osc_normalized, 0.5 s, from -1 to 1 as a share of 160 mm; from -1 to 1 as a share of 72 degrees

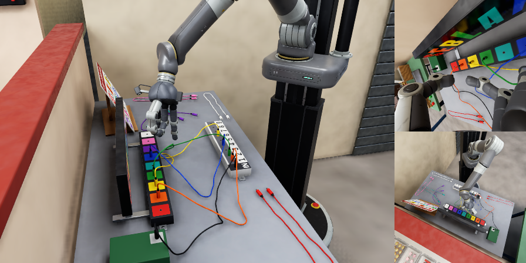R 652 -253 1010, 56 14 -82, -78 -26 -58, 22, tips 0 -24 158, 30 125 157, 0 22 160, -30 122 160. Base. Camera 1370 367 1535, -74 -47 -48, -53 85 -1

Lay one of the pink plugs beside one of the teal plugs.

[-0.001, -0.005, 0.001, 0.060, -0.121, 0.037, 0.71, 0.000, 0.000, 0.000, 0.000, 0.000, 0.000, 0.000, 0.000, 0.000, 0.000, 0.000, 0.000, 0.000, 0.000, 0.000]
